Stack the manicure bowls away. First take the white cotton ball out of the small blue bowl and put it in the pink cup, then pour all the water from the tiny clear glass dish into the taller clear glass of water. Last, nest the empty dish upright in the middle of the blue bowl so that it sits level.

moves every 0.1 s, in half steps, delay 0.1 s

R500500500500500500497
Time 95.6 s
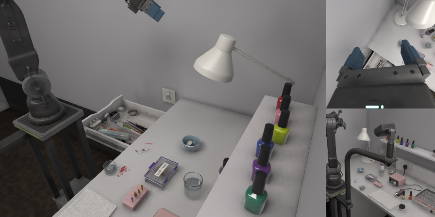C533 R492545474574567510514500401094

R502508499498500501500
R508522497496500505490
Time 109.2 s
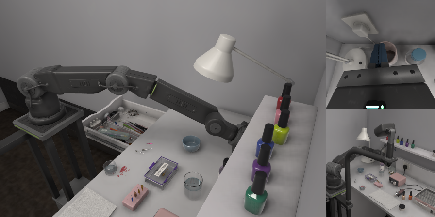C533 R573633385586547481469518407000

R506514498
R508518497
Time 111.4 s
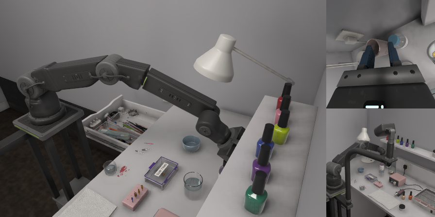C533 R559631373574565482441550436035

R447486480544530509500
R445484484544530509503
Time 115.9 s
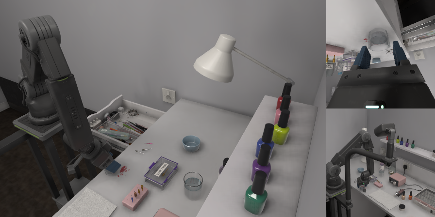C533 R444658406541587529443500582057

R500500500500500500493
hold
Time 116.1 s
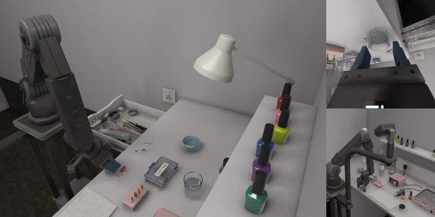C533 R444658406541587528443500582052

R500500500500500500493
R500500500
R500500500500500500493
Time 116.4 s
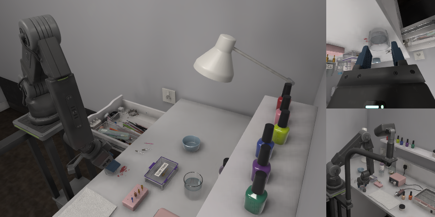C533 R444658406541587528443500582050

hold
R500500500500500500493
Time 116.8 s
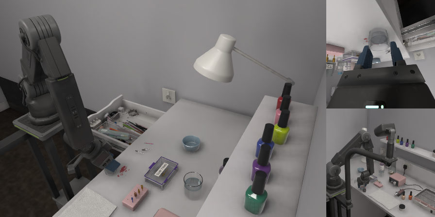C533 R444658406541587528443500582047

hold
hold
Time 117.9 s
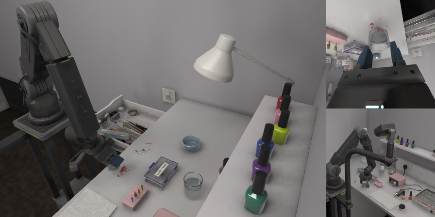C533 R450649402539586532437500577046

R579478478497478500500
R578476477497476500500
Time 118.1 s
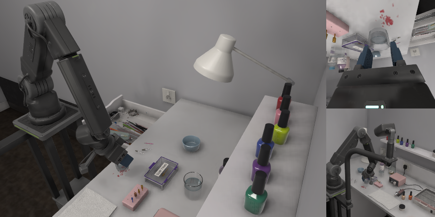C533 R459647400536586535430500572046

R575472476497474500500
R574470475496474501500
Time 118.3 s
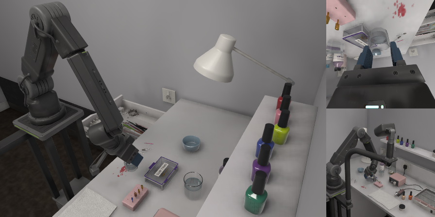C533 R467645398533587537424501565046

R572470473496474501500
R570470473496474501500
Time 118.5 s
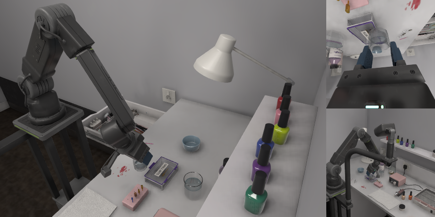C533 R475642395529587539418501557046

R567470472494474502500
R567468472493474500500
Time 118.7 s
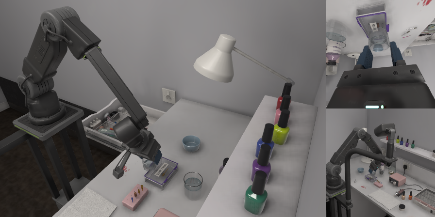C533 R482638392524588540413502549046

R566474471491474502500
R562482469490476503500
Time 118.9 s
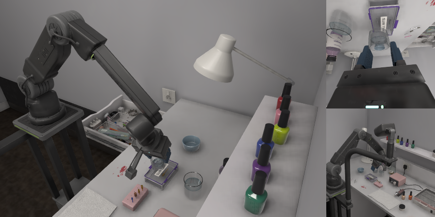C533 R490635389519589540408502540046

R560494470490478503500
R558504471490478503500
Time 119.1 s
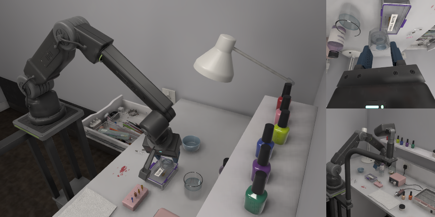C533 R496633386514591538405502531046

R555512474488480504500
R550516477488482504500
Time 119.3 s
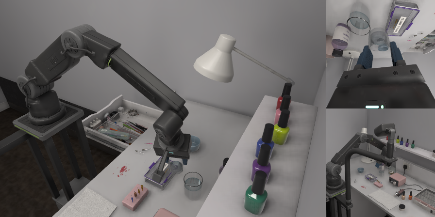C533 R503633382510593536403502523046

R541518482488484504500
R531516484490488503500
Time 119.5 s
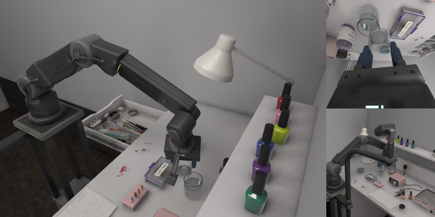C533 R508635380506594532401501516046

R520510490493492500500
R511506494
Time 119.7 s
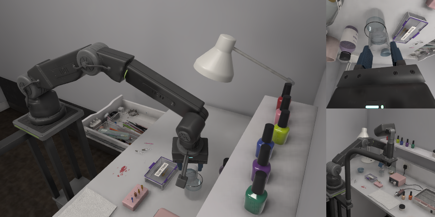C533 R512637378503596529401500511046

R506502498498498501500
R502500499
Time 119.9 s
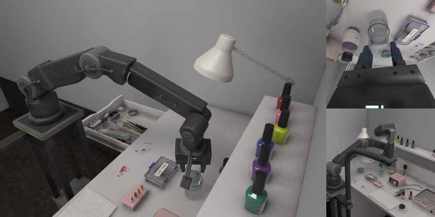C533 R513637377503596528400500509046

hold
hold
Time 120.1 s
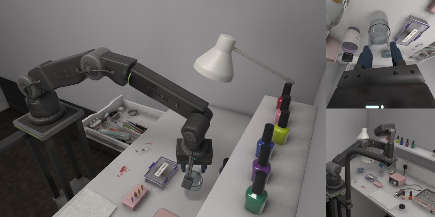C533 R513637378502596527400500509046

hold
hold
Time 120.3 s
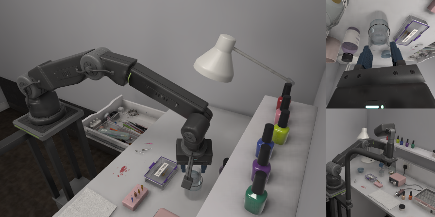C533 R513637377502596527400500509046

hold
hold
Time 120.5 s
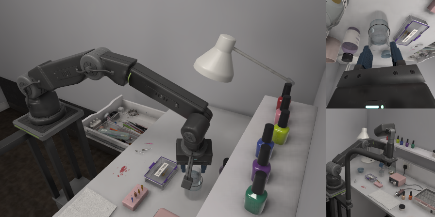C533 R513637377502596527400500509046

hold
hold
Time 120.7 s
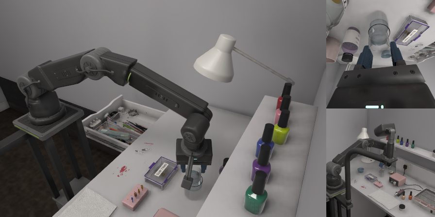C533 R513637377502596527400500509046

hold
hold
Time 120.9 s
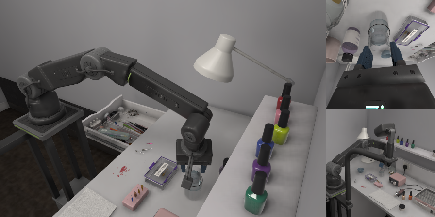C533 R513637377502596527400500509046

hold
hold
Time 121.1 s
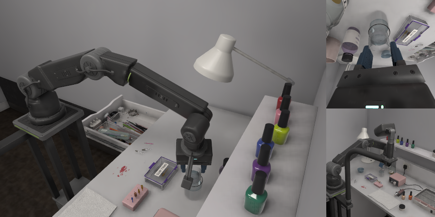C533 R513637377502596527400500509046

R500502500487500500500
R500506500471500502500
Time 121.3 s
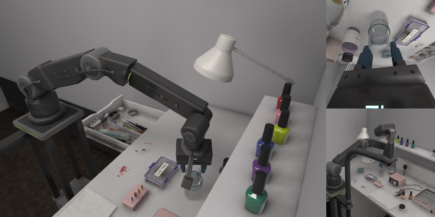C533 R513637377502596527400500509046

R500510503458500504500
R500514503446500505500
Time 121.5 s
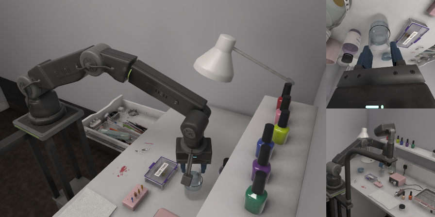C533 R513638377502598518400500509046

R500518503435500506500
R500520503428500507500
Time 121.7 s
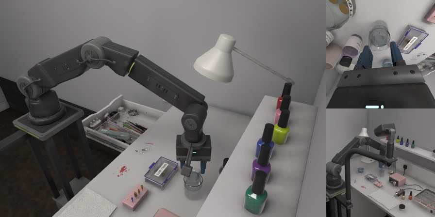C533 R513640377499600499400500509046

R500518500425500506500
R500518497425500506500
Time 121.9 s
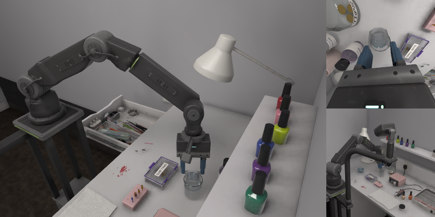C533 R513642378497596473400499509046

R501514494422500506500
R500504493418500507500
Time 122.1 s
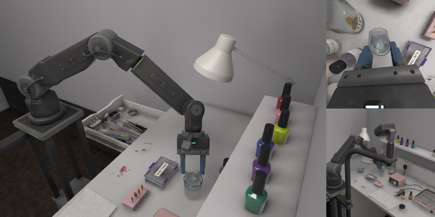C533 R513644377494585447400499509046

R501496494416498505500
R503492498424498505500
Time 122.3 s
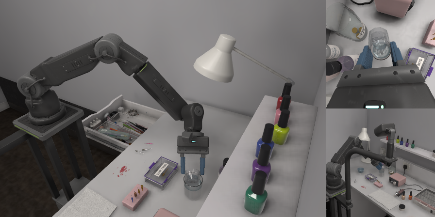C533 R513644377492565425400499510046

R503492500438498504500
R500496500452500503500
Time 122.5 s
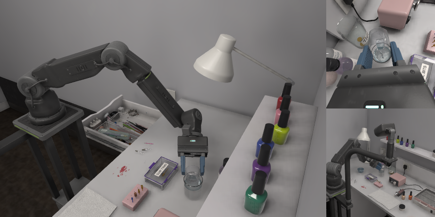C533 R513644376492541409400500509046

R500498500467500502500
R500500500480500503500
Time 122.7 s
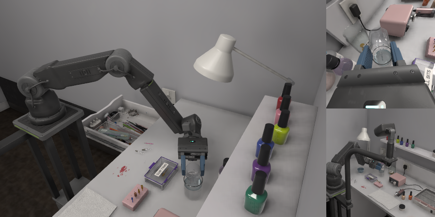C533 R513643377492524403400500509046

R500500500490500500500
hold
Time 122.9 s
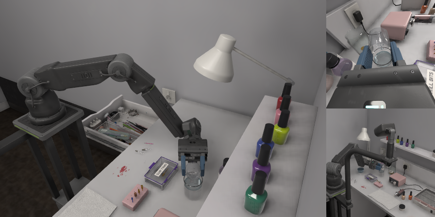C533 R513643377491515402400500509046

hold
hold
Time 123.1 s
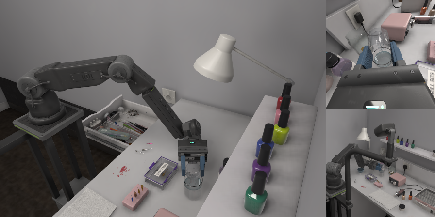C533 R513643377492514401400501508046

hold
hold
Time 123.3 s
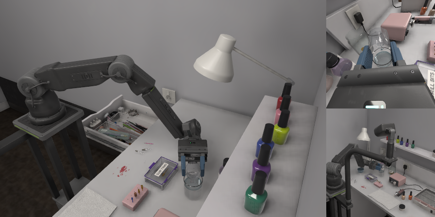C533 R513643377492514401400500509046

R499498498506500501500
R499496498516502501500
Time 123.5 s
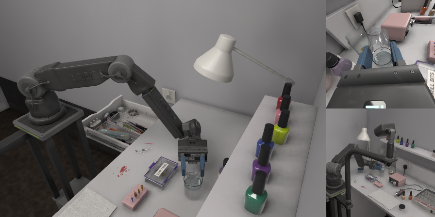C533 R513643377492514401400500509046

R499494496529502498500
R499494498540502497500
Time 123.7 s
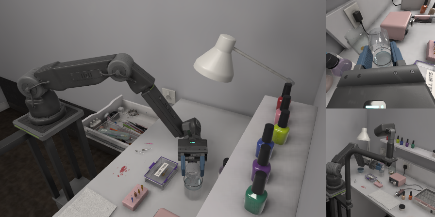C533 R513642376491522403400500509046

R498494507545504494500
R496492518546508488500
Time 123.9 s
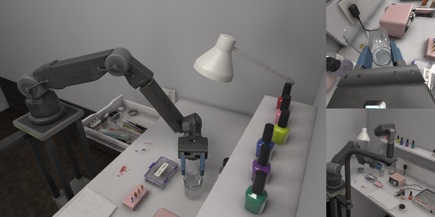C533 R513642376491533406400499510046

R494492529545512484500
R494494542543516480500
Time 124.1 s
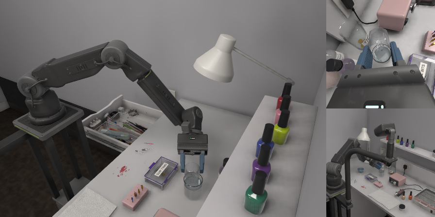C533 R512641378490549413401502513046

R496494551542518479500
R499492556542520476500
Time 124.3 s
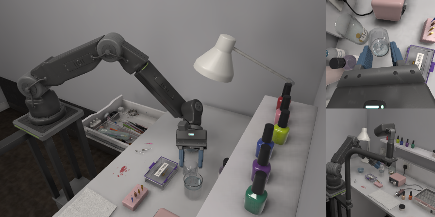C533 R512641382489563423402506519046

R500492557542520476500
R502496559542518476500
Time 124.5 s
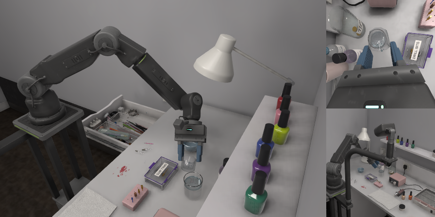C533 R512640388490575435404512527046

R504498559542518476500
R507498560542520476500
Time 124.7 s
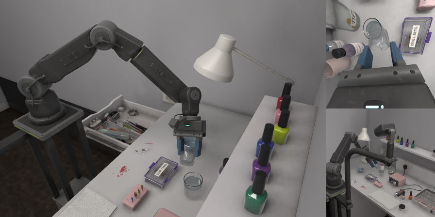C533 R512639394494585448408515536046

R508498557541522474500
R511498554541522474500
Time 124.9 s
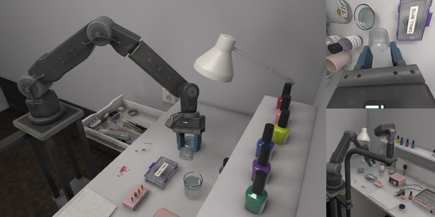C533 R512639401499592462412517545046

R511498552540522473500
R513496550538524474500
